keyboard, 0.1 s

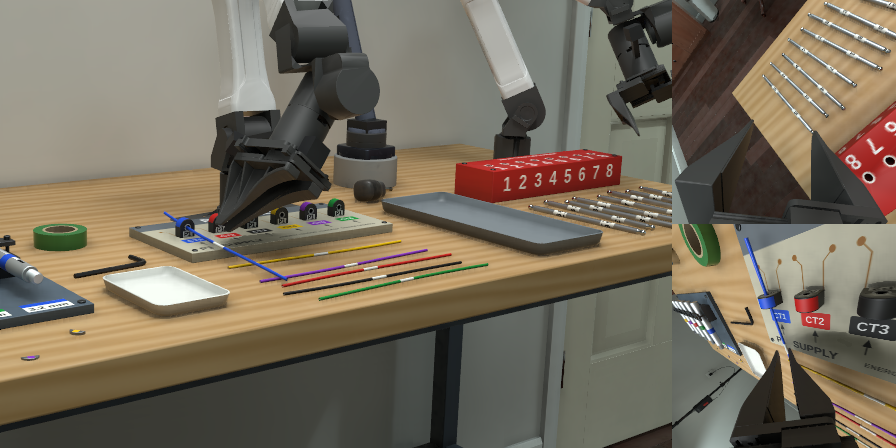R -117 287 1270, -41 77 -48, 60 63 49, 12. L 515 212 1750, 26 76 -59, -85 47 24, 75. Camera 329, 1 22 98, 100 -3 0

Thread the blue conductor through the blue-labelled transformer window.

R> d7 f2 s10 x1
